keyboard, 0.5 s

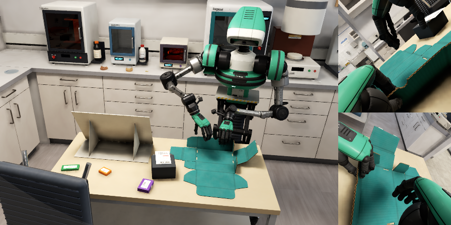R 213 858 1442, -2 100 2, 79 3 -61, 65, tips 15 7 124, 21 86 125, 4 87 125, -13 87 121, -28 89 109. L 331 929 1485, -14 91 -38, 31 41 86, 0, tips 16 -40 123, 18 -53 126, 4 -51 124, -12 -48 121, -28 -49 110. Base. Camera 1818, 1 45 89, 100 -3 0

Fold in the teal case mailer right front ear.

L> d31 s5 e6
